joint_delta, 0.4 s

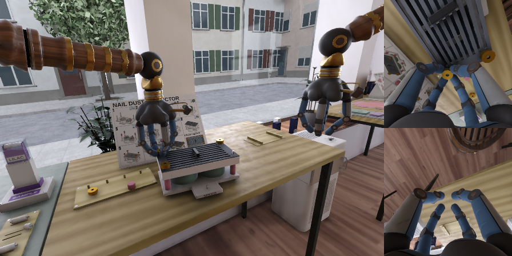R joints 102 94 -128 138 62 -62 23, 313 -477 147, 0 0 -100, 94 33 0, 30, tips 0 -25 178, 25 0 179, 0 25 178, -25 0 179. L joints 31 70 -105 106 66 -82 83, 580 31 111, 1 0 -100, -100 -7 -1, 20, tips 0 20 178, 23 -3 178, -6 -20 178, -19 2 178. Torso joints 477. Base. Camera 8 219 378, 83 -47 -31, -51 -86 -6

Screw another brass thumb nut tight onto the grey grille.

R501500500500500501499501t500500500i500500500m500500500r500500500 L481556457500541557059485t500484491i474508484m512525484r525496484
